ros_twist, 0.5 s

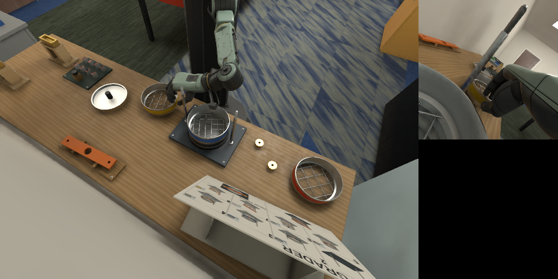R 314 -254 47, -20 -37 -90, -44 -79 43, 14, tips 20 40 149, 27 73 150, 5 72 150, -16 74 146. Base. Camera 868 -249 656, -48 12 -87, 23 97 0

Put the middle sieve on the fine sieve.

twist: {linear: {x: 0.000, y: 0.001, z: -0.018}, angular: {x: 0.00, y: 0.00, z: 0.00}}
gripper: {position: 0.000}
thumb: {thumb_x: -0.002, thumb_y: 0.007, thumb_z: 0.000}
index: {index_x: 0.000, index_y: -0.015, index_z: 0.000}
middle: {middle_x: 0.000, middle_y: -0.017, middle_z: 0.000}
ring: {ring_x: 0.000, ring_y: 0.002, ring_z: 0.000}
cmd_vel: {linear: {x: 0.000, y: 0.000}, angular: {z: 0.000}}
